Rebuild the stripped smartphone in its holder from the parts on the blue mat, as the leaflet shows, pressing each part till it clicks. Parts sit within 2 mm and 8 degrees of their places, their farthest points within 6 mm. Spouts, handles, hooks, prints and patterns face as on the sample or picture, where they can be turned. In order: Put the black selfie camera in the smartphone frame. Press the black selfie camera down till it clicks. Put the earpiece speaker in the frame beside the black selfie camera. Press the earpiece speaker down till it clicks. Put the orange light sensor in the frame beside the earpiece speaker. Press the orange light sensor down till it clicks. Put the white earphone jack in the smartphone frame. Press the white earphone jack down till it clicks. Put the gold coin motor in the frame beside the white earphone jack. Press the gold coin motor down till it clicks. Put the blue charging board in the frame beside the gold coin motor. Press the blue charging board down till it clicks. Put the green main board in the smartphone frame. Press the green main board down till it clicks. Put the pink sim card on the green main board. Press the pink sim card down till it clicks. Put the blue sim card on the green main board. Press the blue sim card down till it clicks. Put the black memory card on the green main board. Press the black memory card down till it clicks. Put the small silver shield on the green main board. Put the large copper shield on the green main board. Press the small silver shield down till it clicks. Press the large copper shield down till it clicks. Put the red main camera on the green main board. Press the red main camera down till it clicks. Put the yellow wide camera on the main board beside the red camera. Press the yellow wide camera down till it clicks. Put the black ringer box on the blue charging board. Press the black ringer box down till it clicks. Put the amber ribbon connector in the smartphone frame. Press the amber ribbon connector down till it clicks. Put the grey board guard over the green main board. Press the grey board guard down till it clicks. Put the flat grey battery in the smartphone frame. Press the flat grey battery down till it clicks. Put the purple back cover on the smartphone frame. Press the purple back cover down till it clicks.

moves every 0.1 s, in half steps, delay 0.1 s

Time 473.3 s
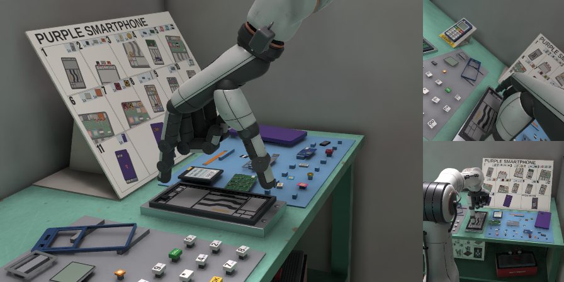C518 R497569426505600499407505538100t522484675i522649676m508562606r486557594l470556584e616478374

hold
Rt500504501i500496501
hold
Ri500497501
Rt500501501
hold
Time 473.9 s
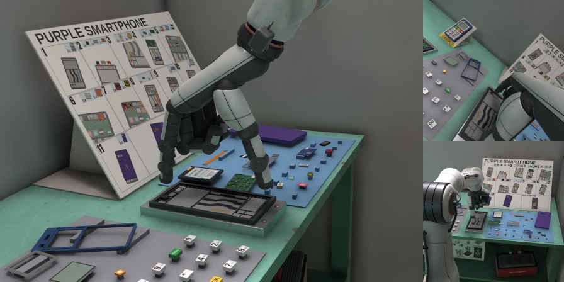C518 R497569426505600499407505538094t522488676i522645677m508562606r486557594l470556584e616478374

hold
hold
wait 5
R500512494t500497499i500503499
R497524489t500496499
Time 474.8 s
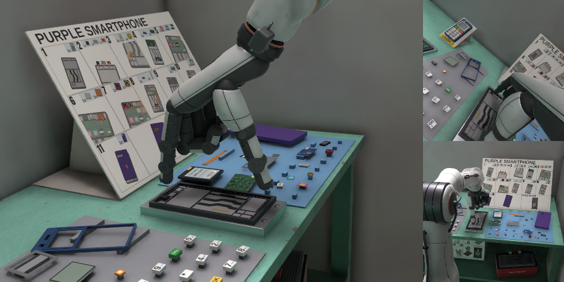C518 R497569426505600499407505538094t522488676i522645677m508562606r486557594l470556584e616478374

R499524490i500503499
R500514497
R503508500
hold
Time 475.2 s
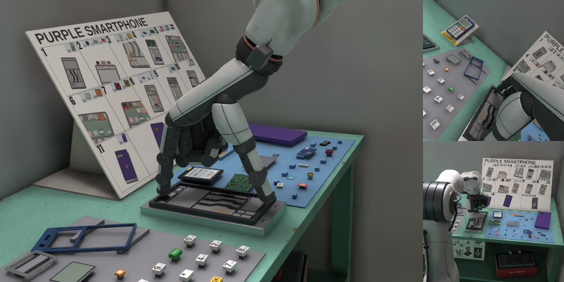C518 R496574424505600499407505537099t521484675i522648676m508562606r486557594l470556584e614478375

hold
hold
hold
hold
R501498504500494500500
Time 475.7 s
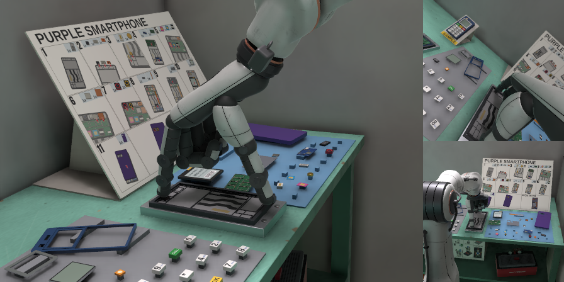C518 R496574424505600499407505538100t521484675i522648676m508562606r486557594l470556584e615478375

R504498507499490501500
R505498509499488501500
R504498507500488500500
hold
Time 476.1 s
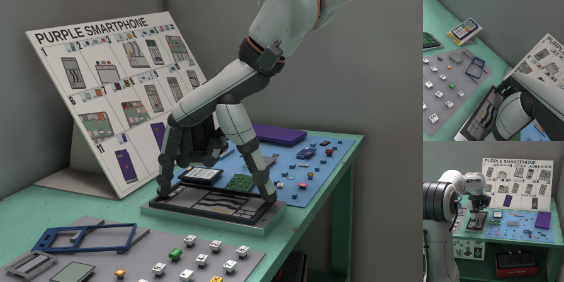C518 R497574426505600500404504529100t521484675i522648676m508562606r486557594l470556584e614478375

hold
R501494501
R501488501
R504480504
